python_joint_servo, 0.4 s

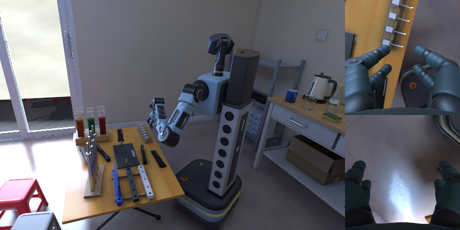R joints 15 53 -27 111 -127 95 91, 407 -300 581, -1 0 -100, -53 85 0, 112, tips 19 -66 131, 19 66 131, -19 66 131, -19 -66 131. L joints -3 39 -16 133 36 -85 114, 406 179 629, 37 -24 -90, -28 -95 13, 37, tips 19 26 131, 19 -27 131, -19 -27 131, -19 27 131. Torso joints 469. Base. Camera -519 1167 1303, 56 -72 -40, -77 -63 6
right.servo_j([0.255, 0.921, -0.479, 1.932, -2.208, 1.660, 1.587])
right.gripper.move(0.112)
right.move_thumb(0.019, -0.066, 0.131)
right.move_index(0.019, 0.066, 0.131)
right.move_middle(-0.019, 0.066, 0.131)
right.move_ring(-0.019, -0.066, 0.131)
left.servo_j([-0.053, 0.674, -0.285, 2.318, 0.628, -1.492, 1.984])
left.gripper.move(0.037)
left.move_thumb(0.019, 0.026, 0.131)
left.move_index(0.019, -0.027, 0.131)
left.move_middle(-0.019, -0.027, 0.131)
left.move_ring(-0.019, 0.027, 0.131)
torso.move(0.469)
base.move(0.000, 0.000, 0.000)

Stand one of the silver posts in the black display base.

right.servo_j([0.255, 0.922, -0.479, 1.930, -2.209, 1.659, 1.586])
left.servo_j([-0.692, 0.722, 0.343, 2.309, 0.889, -0.886, 1.574])
left.gripper.move(0.036)
